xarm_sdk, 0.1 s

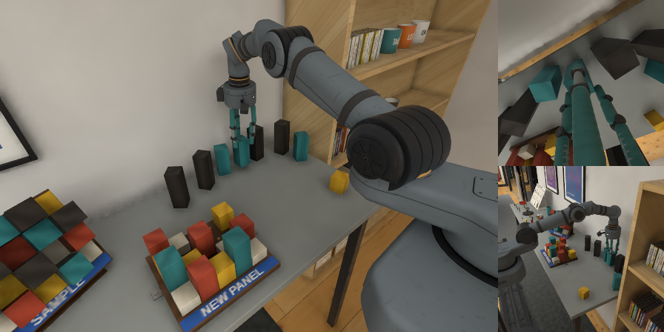R 733 -66 116, 7 -1 -100, 22 -97 2, 52. Base. Camera 89 398 557, 65 -49 -57, -63 -77 -5
arm.set_servo_cartesian([732.9, -65.7, 115.8, 178.7, -3.6, 13.1])
arm.set_gripper_position(343)
base.move(0.0, 0.0, 0.0)

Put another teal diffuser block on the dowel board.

arm.set_servo_cartesian([732.8, -65.6, 154.8, 178.7, -3.6, 13.0])
arm.set_gripper_position(214)
base.move(-0.1, 0.0, 0.0)
